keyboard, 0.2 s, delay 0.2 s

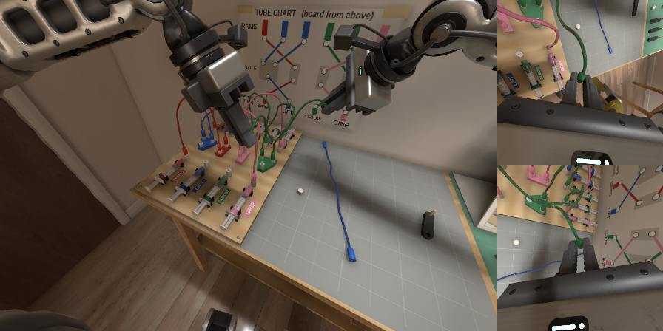R 181 179 392, -28 77 57, 10 -57 82, 12. L -5 177 259, 45 89 -12, 54 -37 -75, 12. Base. Head 13 43. Camera 378, 0 68 73, 100 0 0

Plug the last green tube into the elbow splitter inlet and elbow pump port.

R> a45 s7 k6 e8 j13 x12 L> a18 f2 w29 i11 e3 l6 x12
